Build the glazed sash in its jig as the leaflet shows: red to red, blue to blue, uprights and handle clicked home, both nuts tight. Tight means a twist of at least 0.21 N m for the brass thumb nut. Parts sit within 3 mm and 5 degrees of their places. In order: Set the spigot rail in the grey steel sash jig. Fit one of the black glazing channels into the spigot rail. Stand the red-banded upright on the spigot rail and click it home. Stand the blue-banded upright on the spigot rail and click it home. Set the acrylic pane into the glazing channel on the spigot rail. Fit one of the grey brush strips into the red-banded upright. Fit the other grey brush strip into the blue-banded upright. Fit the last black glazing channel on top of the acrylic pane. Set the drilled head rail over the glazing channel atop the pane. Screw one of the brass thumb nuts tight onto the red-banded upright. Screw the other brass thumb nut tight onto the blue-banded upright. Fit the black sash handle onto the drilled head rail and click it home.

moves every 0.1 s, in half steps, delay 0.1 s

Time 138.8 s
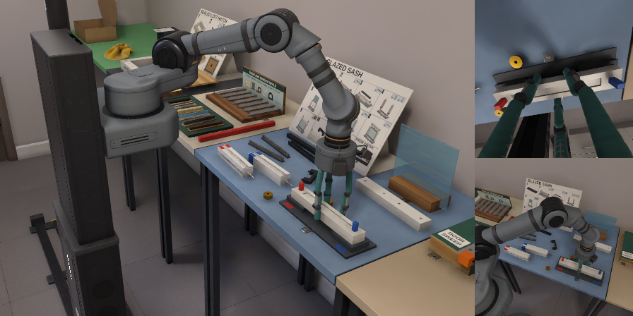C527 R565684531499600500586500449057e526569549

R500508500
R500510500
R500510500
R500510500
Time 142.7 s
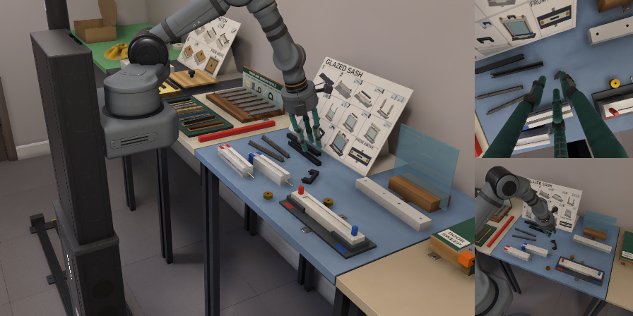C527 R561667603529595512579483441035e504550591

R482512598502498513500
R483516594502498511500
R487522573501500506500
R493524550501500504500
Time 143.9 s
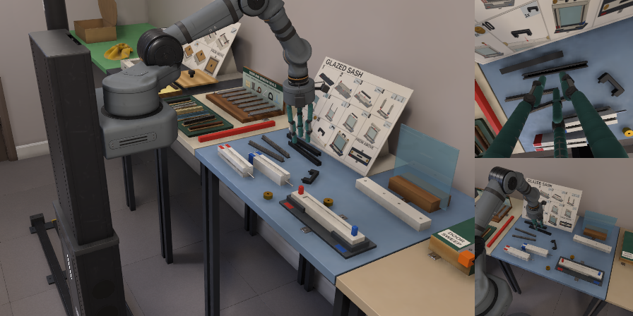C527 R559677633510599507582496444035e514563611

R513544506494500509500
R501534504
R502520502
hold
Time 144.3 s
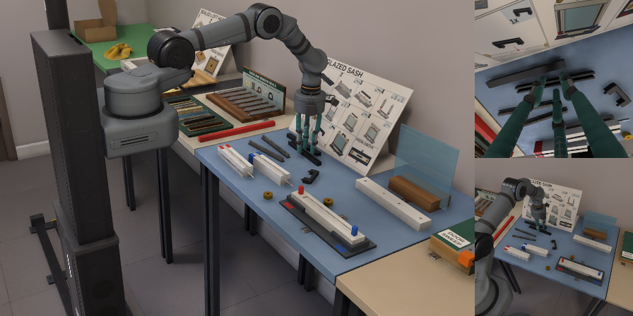C527 R563688634500600500582500443035e522577614

R502500500500500500500
R498498500500500500465
hold
R500500500
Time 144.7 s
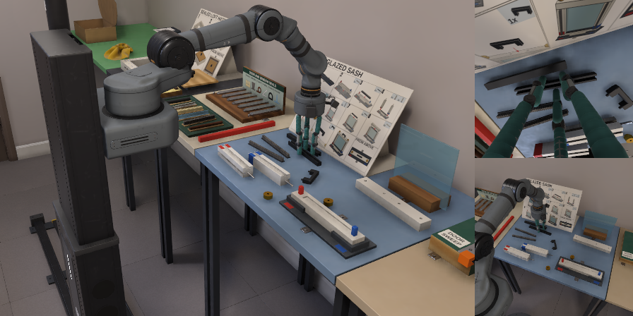C527 R563689635500600500583500444033e522578614

hold
hold
hold
hold
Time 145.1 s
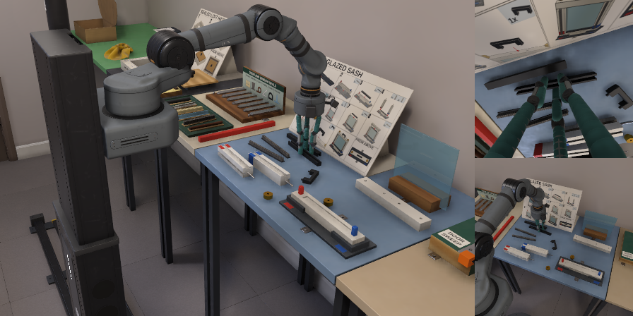C527 R563689635501600500583500443025e522578614

hold
hold
hold
R501470494
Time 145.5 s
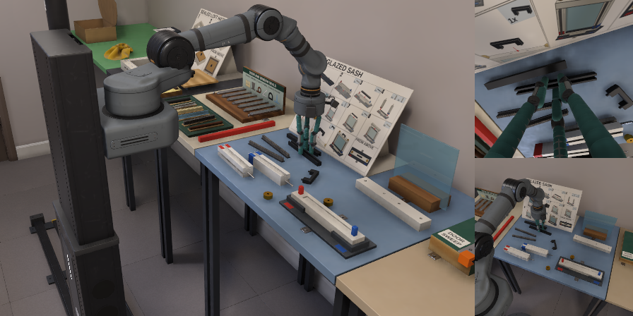C527 R563689635501600500582500443024e522578614

R503438482501498496500
R509430453504498491500
R510440421504498487500
R514454401505496483500
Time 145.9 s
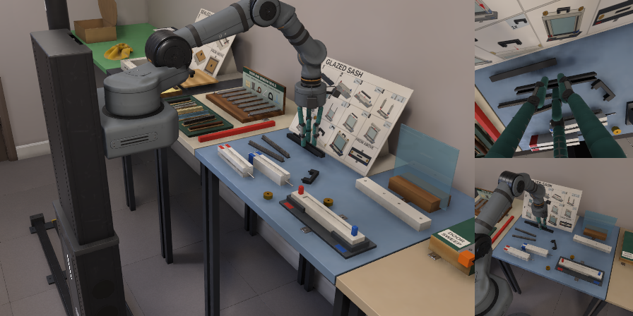C527 R565677628506600502583496444024e519567610

R513466397505496483500
R511474394505496483500e480456431
R509478394503496482500
R507482394503496484500
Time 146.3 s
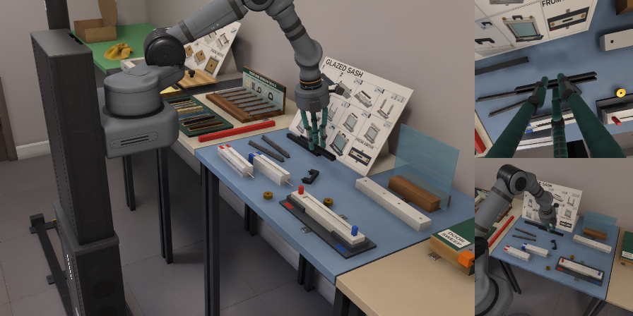C527 R568670605520598508584487447024e515554595

R507484394502498488500
R506486391502498490500
R503488393501496494500
R499490392
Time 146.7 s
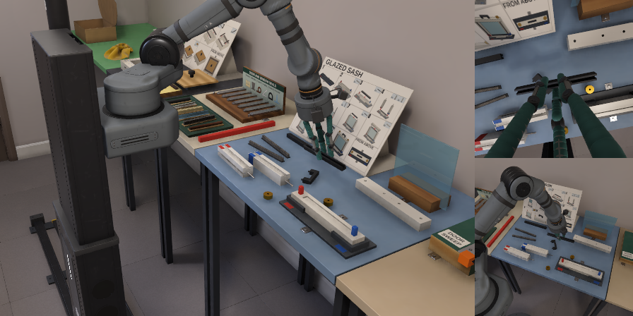C527 R569666581529595510583481448024e512549580

R498492390498498502500
R498494390497500508500
R494498391494500513500
R492504391492502519500e532506439
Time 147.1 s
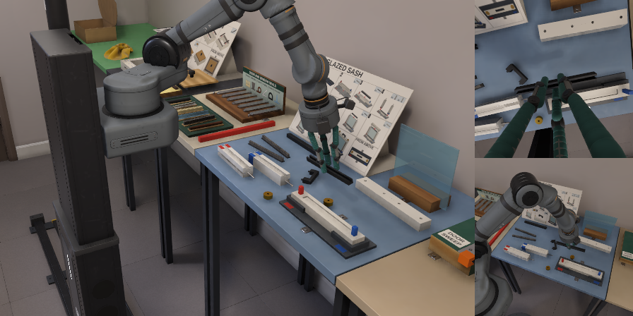C527 R568664558525596509584482449024e512548565

R487512392491502525500e535516441
R483530403488502530500
R482548419488502530500
R489554449490502521500
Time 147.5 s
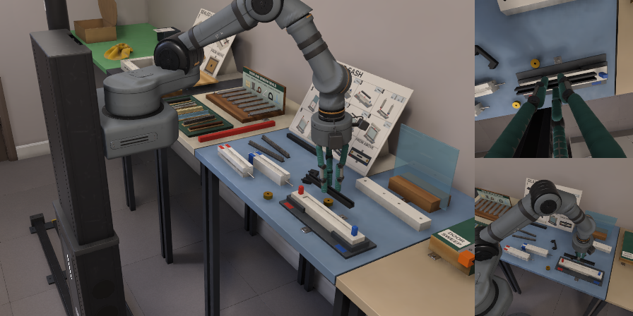C527 R565669535506600502586496449024e521552552

R494548479494500511500
R496526497
hold
hold
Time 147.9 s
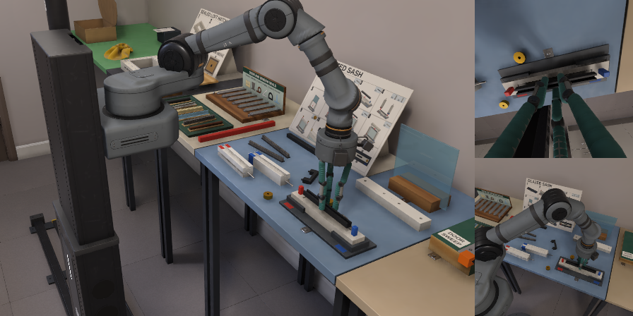C527 R564677531498600498586501448024e528560548

hold
R502502500
R502504502
R500508500
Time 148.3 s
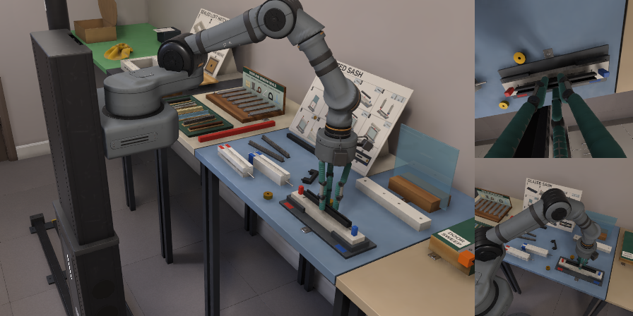C527 R564677531498600498586501448024e528560548

R500510500
R500510500
R500510500
R500510500
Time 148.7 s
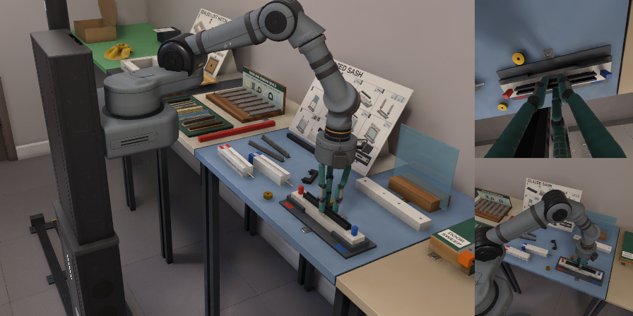C527 R564679531498600499586501448024e528562548

R500508500
R500508500
R500510500
R500500500
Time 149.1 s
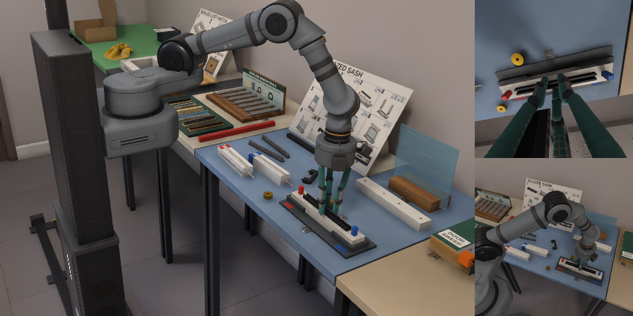C527 R564681531499600499586501448024e529563547

hold
hold
hold
hold
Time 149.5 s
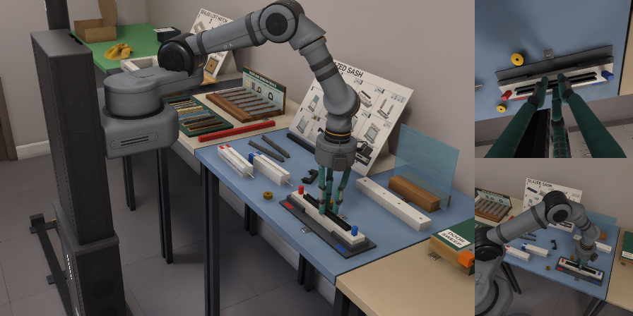C527 R564681531498600498586501448024e529563548

hold
R500500500500500500513
hold
hold
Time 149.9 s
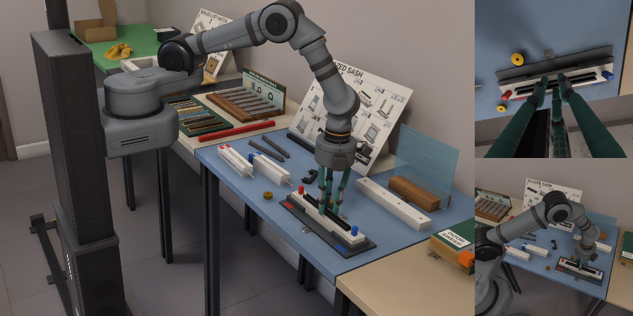C527 R564681531498600499586501448029e529563548

hold
hold
hold
R498474502500490500500
R495448507500478498523
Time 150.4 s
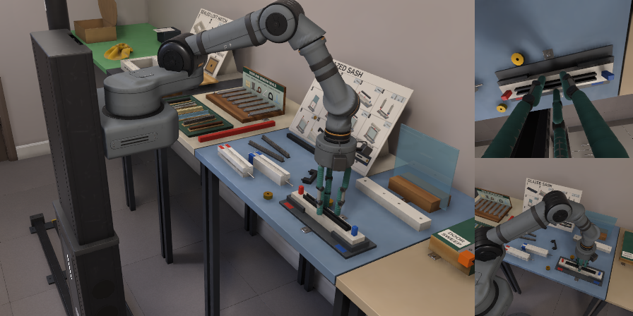C527 R564681531498600499586501448038e529563548

R484442521499458494500
R469450535498440491500
R460458550498432489500
R456466561498430489500
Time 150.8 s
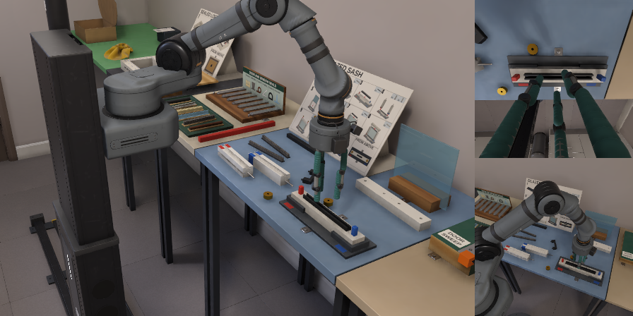C527 R561669535503600498597496476051e521552552

R453472567498430487500
R452474571496430487500
R452476573494430487500
R451478576494430489500
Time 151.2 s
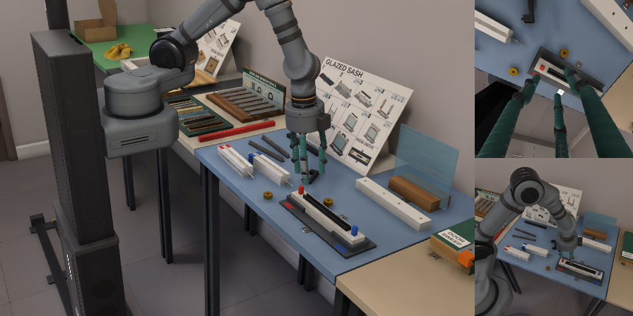C527 R551663549514599500595486528061e509541561

R449482576494430489500
R449484576492428488500
R447484576490428490500
R445486577489428492500
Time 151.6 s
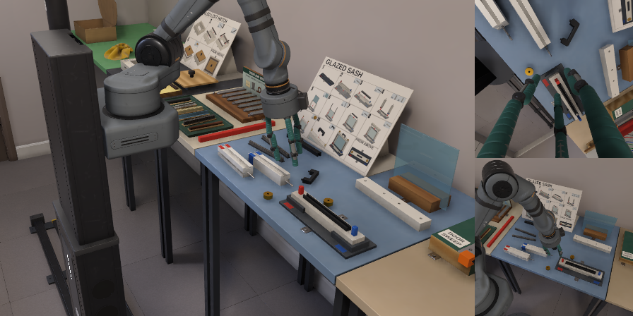C527 R540658566523597504566481573061e493536572

R445490577487428492500
R444492575487430494500
R440496574487430496500
R440500574487430496500
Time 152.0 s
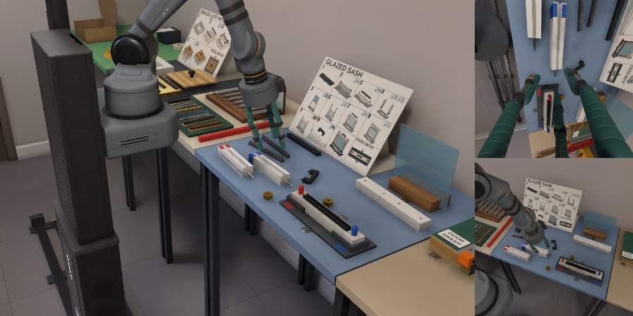C527 R528655582526596508518486597061e477535580

R440506572486430497500
R438510570486430499500
R437518566488430500500
R440528562488430500500
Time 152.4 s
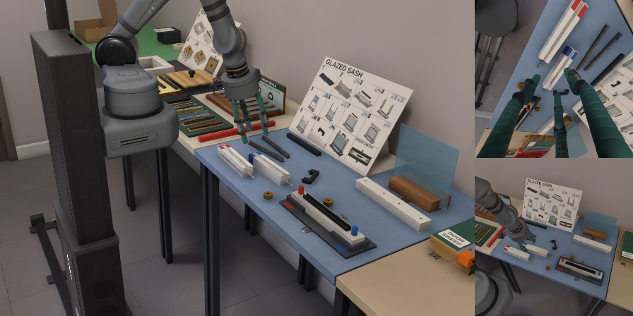C527 R515656598524597511466497594061e466534587

R448536551490434498500
R461542544492440499500
R478540529496456499500e506532511
R491534517498470500500e515524509
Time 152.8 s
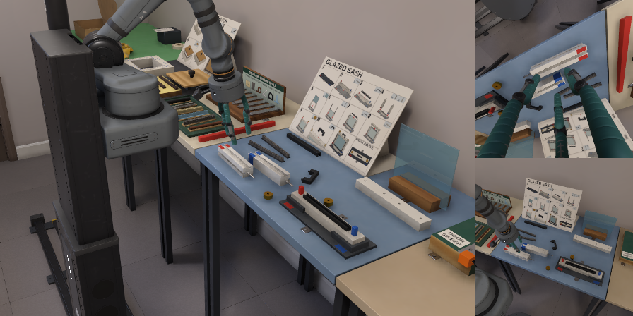C527 R503664610518597514425505566060e462540592

R499518508e506518501
R500506502500496500500e502506500
Re502500500
hold
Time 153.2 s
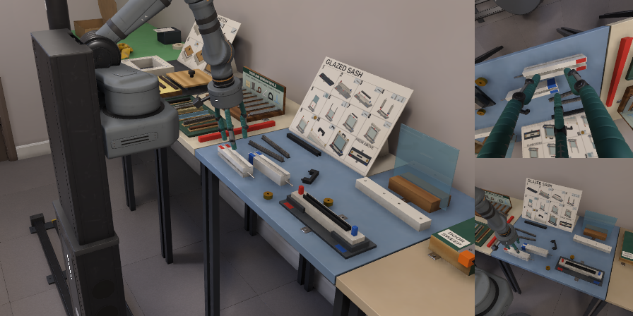C527 R502669612516597515417506555061e464544593

R502502500500500502503
R500522502492500509500
R497542506483500517500
R501552506480500519500e599522559
